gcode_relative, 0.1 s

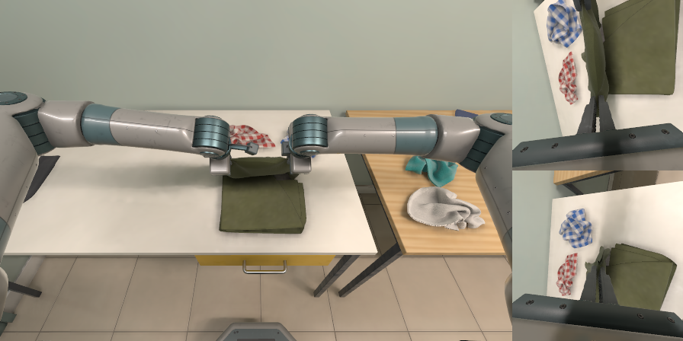R 630 -112 992, 53 0 -85, -85 -2 -53, 7. L 625 90 992, 52 -1 -85, -85 -3 -52, 7. Base. Head 0 50. Camera 134 0 1531, 64 0 -77, 0 -100 0

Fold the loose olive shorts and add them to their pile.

T1 G91 G1 X-1.3 Y0.0 Z-1.4 A0.0 B-0.2 C0.0 S4.2
T2 G91 G1 X-1.4 Y-0.1 Z-1.3 A0.0 B-0.1 C0.0 S4.7
